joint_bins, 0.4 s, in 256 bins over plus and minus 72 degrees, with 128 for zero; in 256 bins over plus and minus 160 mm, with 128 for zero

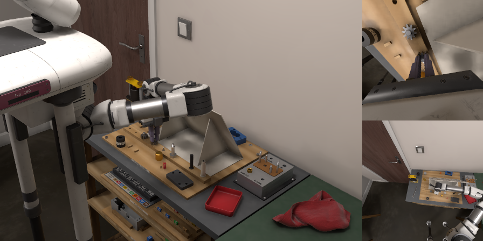R joints 47 100 -104 124 -89 73 2, 628 88 56, 0 0 -100, 96 -28 0, 10. Torso joints 670. Base. Camera -409 -1055 1018, 63 60 -50, 69 -72 0

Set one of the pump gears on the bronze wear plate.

138 134 137 133 137 132 122 0 128 128 128 128
